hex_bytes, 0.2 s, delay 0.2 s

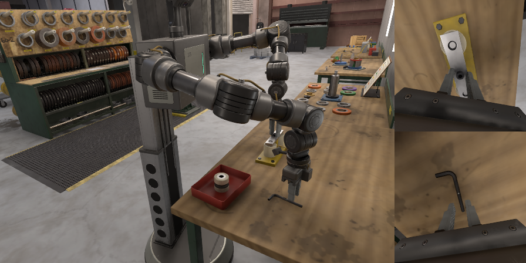R 295 552 684, -1 100 0, 70 0 71, 24. L 332 488 1048, 0 100 0, -50 0 87, 27. Base. Camera 592, -3 40 92, 100 7 0

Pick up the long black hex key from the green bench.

7FB80185E800800800C857FF8008007F580E2AEC1A800800800
